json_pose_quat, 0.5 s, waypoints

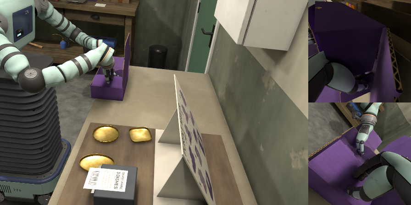R 522 -92 100, 8 4 -100, 3 100 5, 22, tips 13 22 104, 18 55 105, 3 58 105. L 534 109 22, 71 11 -69, -10 99 6, 0, tips 10 -31 105, 17 -41 105, 3 -42 105. Base. Camera 718 -1155 657, 3 85 -53, 99 3 10
{"right": {"position": [0.522, -0.092, 0.100], "rotation": [0.038, 0.014, 0.999, 0.023], "gripper": 0.022, "thumb": [0.013, 0.022, 0.104], "index": [0.018, 0.055, 0.105], "middle": [0.003, 0.058, 0.105]}, "left": {"position": [0.534, 0.109, 0.022], "rotation": [0.391, -0.034, 0.919, 0.046], "gripper": 0.000, "thumb": [0.010, -0.031, 0.105], "index": [0.017, -0.041, 0.105], "middle": [0.003, -0.042, 0.105]}, "base": [0.000, 0.000, 0.000]}

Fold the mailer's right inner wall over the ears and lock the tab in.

{"right": {"position": [0.523, -0.106, 0.065], "rotation": [0.044, 0.012, 0.998, -0.039], "gripper": 0.023, "index": [0.018, 0.057, 0.106], "middle": [0.003, 0.057, 0.104]}, "left": {"position": [0.536, 0.112, 0.014], "rotation": [0.396, -0.034, 0.917, 0.047], "thumb": [0.014, -0.049, 0.098], "index": [0.016, -0.032, 0.101], "middle": [0.004, -0.037, 0.102]}}
